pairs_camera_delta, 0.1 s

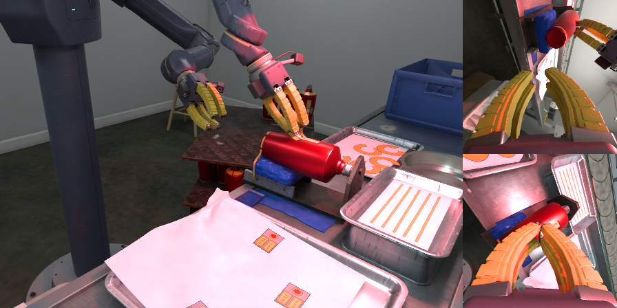R 154 -61 816, 53 83 16, 27 1 -96, 0. L -42 -86 942, 49 73 -47, 41 -67 -62, 21. Camera 449, 4 -91 -42

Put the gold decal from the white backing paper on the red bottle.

R: position x=+0 y=+0 z=+0 grip=+16 | L: position x=+0 y=+0 z=+0 grip=-1
